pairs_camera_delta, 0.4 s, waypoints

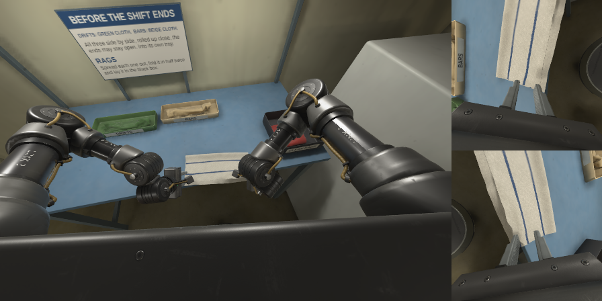R 90 96 678, -21 -3 98, -2 -100 -3, 30. L -183 119 663, 17 -2 99, 3 100 2, 30. Base. Head -3 57. Camera 671, 0 -54 -84

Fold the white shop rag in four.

R: position x=+1 y=-1 z=-22 rotation rx=-0.5 ry=+0.4 rz=-0.3 | L: position x=-2 y=-3 z=-17 rotation rx=-0.6 ry=-0.4 rz=+0.2 | base forward=+0 left=+0 turn_left=+0.0
